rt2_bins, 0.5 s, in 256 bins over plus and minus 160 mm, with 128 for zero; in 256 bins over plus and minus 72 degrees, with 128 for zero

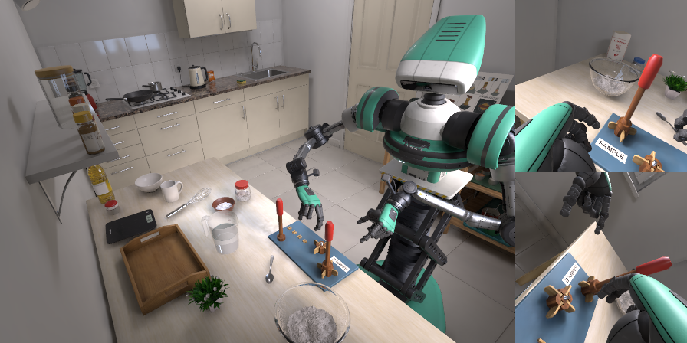R 456 -173 132, 33 8 -94, 4 99 10, 78, tips 15 2 124, 24 94 126, 6 96 126, -10 40 66, -21 39 59. L 351 -13 129, 52 -57 -64, -74 -67 -1, 57, tips 15 3 124, 15 -95 125, 6 -44 74, -10 -40 66, -22 -39 60. Base. Camera 1086 430 855, -49 -72 -49, -79 60 -8

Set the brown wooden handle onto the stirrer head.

0 143 69 189 123 150 133 121 128 136 128 128 120 128 128 117 128 128 128 128 128 128 128 167 84 94 129 129 129 178 128 121 128 128 136 128 128 129 128 128 128 129 128 128 128 128 128 128
